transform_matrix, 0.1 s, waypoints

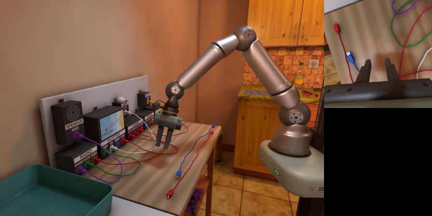R 596 88 94, 24 31 -92, 80 -61 0, 31. Base. Camera 569 856 454, 3 -96 -26, -100 -3 -1
matrix: 0.557 0.796 0.237 0.596 0.733 -0.605 0.310 0.088 0.390 0.001 -0.921 0.094; gripper: 0.031
base: 0.000 0.000 0.000

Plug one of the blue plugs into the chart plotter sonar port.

matrix: 0.228 0.965 0.128 0.538 0.842 -0.261 0.471 0.148 0.488 0.000 -0.873 0.067
